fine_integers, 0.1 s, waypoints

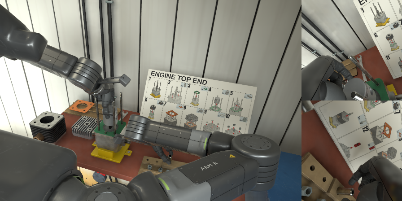R 472 -246 52, 0 -50 -87, 100 1 -1, 15, tips 15 25 124, 16 68 125, 7 43 74, -10 40 66, -21 39 60. L 486 -12 188, 8 -5 -100, -97 -22 -7, 31, tips 16 -14 125, 15 -75 126, 6 -45 63, -10 -43 56, -22 -42 51. Base. Camera -107 -326 633, 82 23 -52, 30 -95 5
47234,-24579,5217,19166,19378,-5227,1538,1504,2534,12426,1552,6806,12549,668,4338,7415,-983,4004,6610,-2145,3869,5977,48566,-1207,18773,-24373,19597,-1480,3084,1572,-1378,12469,1538,-7465,12562,629,-4460,6268,-1047,-4257,5607,-2189,-4195,5114,0,0,0

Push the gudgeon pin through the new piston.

47247,-24566,5248,19094,19491,-5119,710,1504,3034,12426,1552,6305,12549,665,4334,7419,-988,4003,6583,-2124,3867,5985,48559,-1187,18854,-24507,19530,-1586,1664,1630,-2802,12319,1647,-6098,12284,629,-4463,6261,-1068,-4282,5571,-2132,-4155,5155,-24,-11,-5
